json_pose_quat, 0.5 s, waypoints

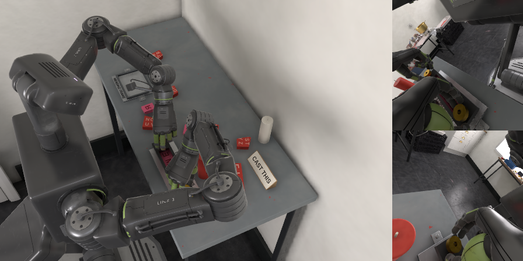R 326 -104 61, 0 1 -100, -84 -54 -1, 35, tips 15 22 125, 24 72 125, 6 72 125, -10 40 66, -21 39 59. L 328 105 59, 0 0 -100, 38 92 0, 35, tips 15 -21 124, 24 -72 125, 7 -72 125, -10 -40 66, -21 -39 59. Base. Camera 78 -719 1116, 27 59 -76, 91 -42 0
{"right": {"position": [0.326, -0.104, 0.061], "rotation": [0.003, -0.879, 0.477, 0.000], "gripper": 0.035, "thumb": [0.015, 0.022, 0.125], "index": [0.024, 0.072, 0.125], "middle": [0.006, 0.072, 0.125], "ring": [-0.010, 0.040, 0.066], "little": [-0.021, 0.039, 0.059]}, "left": {"position": [0.328, 0.105, 0.059], "rotation": [0.002, -0.194, -0.981, -0.002], "gripper": 0.035, "thumb": [0.015, -0.021, 0.124], "index": [0.024, -0.072, 0.125], "middle": [0.007, -0.072, 0.125], "ring": [-0.010, -0.040, 0.066], "little": [-0.021, -0.039, 0.059]}, "base": [0.000, 0.000, 0.000]}

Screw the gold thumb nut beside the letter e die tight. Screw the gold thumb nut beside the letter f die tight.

{"right": {"position": [0.327, -0.102, 0.061], "rotation": [0.002, -0.951, 0.309, -0.001], "gripper": 0.027, "thumb": [0.015, 0.025, 0.125], "index": [0.024, 0.069, 0.126], "middle": [0.006, 0.068, 0.125]}, "left": {"position": [0.327, 0.106, 0.059], "rotation": [0.002, 0.002, -1.000, 0.001], "gripper": 0.007, "thumb": [0.018, -0.050, 0.116], "index": [0.022, -0.058, 0.122], "middle": [0.006, -0.057, 0.121], "ring": [-0.010, -0.040, 0.063], "little": [-0.021, -0.039, 0.057]}, "base": [-0.001, 0.000, 0.000]}
